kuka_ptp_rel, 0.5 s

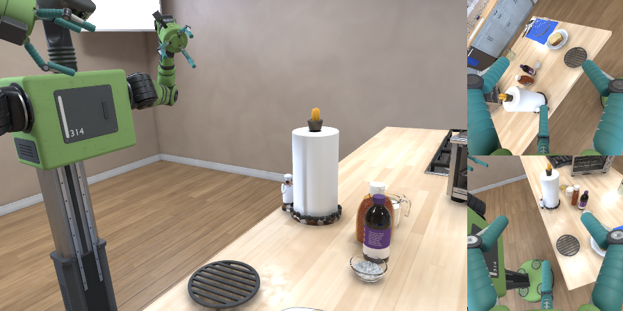R joints 74 42 -7 127 -65 89 -9, 322 -93 593, 21 88 -42, 93 -4 38, 102. L joints 111 127 -32 132 -32 85 -5, 191 304 573, 77 -43 -47, -54 -84 -12, 102. Torso joints 925. Camera 960 -456 545, -60 75 -28, 79 60 -7

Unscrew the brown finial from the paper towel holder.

R: PTP_REL {A1 -0.08, A2 0.23, A3 0.41, A4 0.20, A5 0.34, A6 0.03, A7 0.11}
L: PTP_REL {A1 -5.99, A2 -11.70, A3 -11.03, A4 -9.78, A5 -12.20, A6 7.03, A7 -21.72}
